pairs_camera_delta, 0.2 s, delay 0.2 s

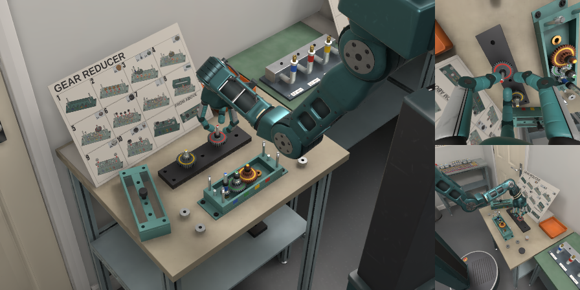R 6 -54 1657, 1 71 71, -21 69 -69, 27, tips 0 -22 152, 19 11 152, -19 11 153. Base. Camera 1243, -1 -71 -71

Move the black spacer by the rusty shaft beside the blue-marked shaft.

position x=+44 y=+49 z=-56 rotation rx=-0.2 ry=+11.4 rz=+11.0 grip=+1 thumb thumb_x=+0 thumb_y=+0 thumb_z=+0 index index_x=+0 index_y=+0 index_z=+0 middle middle_x=-1 middle_y=+0 middle_z=+0 | base forward=+0 left=+0 turn_left=+0.0
